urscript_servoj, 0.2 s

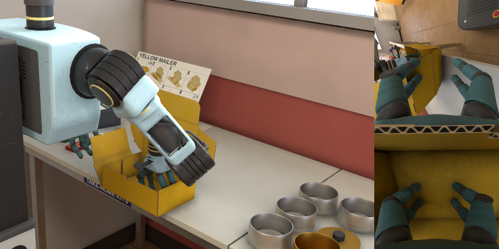R joints 35 22 -67 94 40 -90 -28, 391 -55 797, 0 0 -100, 1 100 0, 58, tips 18 -37 131, 19 37 131, -19 37 131, -19 -37 131. L joints -2 65 -26 105 113 -64 -92, 341 205 881, -8 -79 -61, 6 61 -79, 60, tips 19 38 131, 19 -38 131, -19 -37 131, -19 38 131. Torso joints 760. Base. Camera -592 -978 1520, 72 60 -35, 65 -76 6
servoj([0.6062, 0.3820, -1.1609, 1.6432, 0.7015, -1.5729, -0.4907]) # right
rq_move(123) # right
set_thumb([0.018, -0.037, 0.131]) # right
set_index([0.019, 0.037, 0.131]) # right
set_middle([-0.019, 0.037, 0.131]) # right
set_ring([-0.019, -0.037, 0.131]) # right
servoj([-0.0332, 1.1329, -0.4466, 1.8334, 1.9692, -1.1201, -1.6092]) # left
rq_move(118) # left
set_thumb([0.019, 0.038, 0.131]) # left
set_index([0.019, -0.038, 0.131]) # left
set_middle([-0.019, -0.037, 0.131]) # left
set_ring([-0.019, 0.038, 0.131]) # left
set_torso([0.760])
set_base([0.000, 0.000, 0.0000])

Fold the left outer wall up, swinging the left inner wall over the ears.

servoj([0.5965, 0.3810, -1.1678, 1.6183, 0.6945, -1.5465, -0.4997]) # right
rq_move(130) # right
set_thumb([0.019, -0.034, 0.131]) # right
set_index([0.019, 0.037, 0.132]) # right
set_middle([-0.019, 0.036, 0.131]) # right
set_ring([-0.019, -0.039, 0.132]) # right
servoj([0.2068, 1.0355, -0.5629, 1.8844, 1.7232, -1.1552, -1.2905]) # left
rq_move(117) # left
set_index([0.019, -0.039, 0.131]) # left
set_middle([-0.019, -0.040, 0.131]) # left
